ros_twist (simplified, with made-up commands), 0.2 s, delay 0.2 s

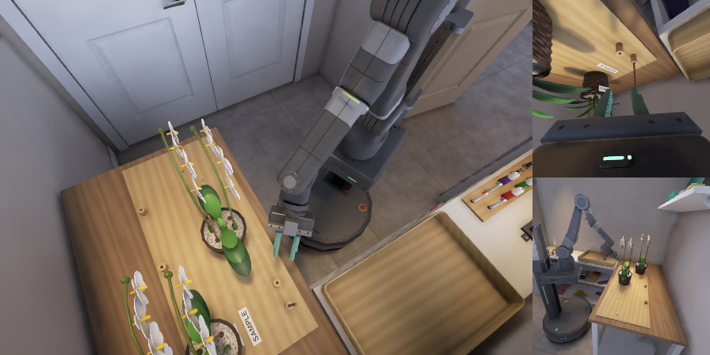R 565 26 177, 65 33 -68, -46 89 0, 32. Base. Camera 708 57 874, -37 -26 -89, -62 79 2

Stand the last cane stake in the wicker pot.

twist: {linear: {x: 0.063, y: 0.113, z: -0.041}, angular: {x: 0.00, y: 0.00, z: 0.00}}
gripper: {position: 0.032}
cmd_vel: {linear: {x: 0.000, y: 0.000}, angular: {z: 0.00}}
